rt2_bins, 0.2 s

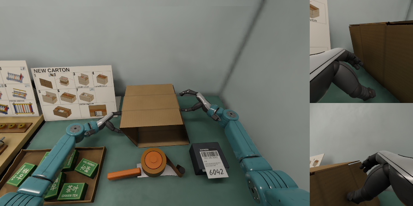R 638 -148 136, 22 90 -39, 86 1 51, 70, tips 15 4 124, 21 89 125, 4 89 125. L 560 163 46, 4 -83 -56, -96 12 -24, 69, tips 15 -5 124, 21 -89 126, 4 -89 126. Base. Head 0 44. Camera 156 0 592, 72 0 -69, 0 -100 0

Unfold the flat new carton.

0 115 118 119 119 131 124 68 128 128 128 128 128 128 128 128 128 135 125 147 126 109 142 69 128 128 128 128 128 128 128 128 128 128 128 128 128 128
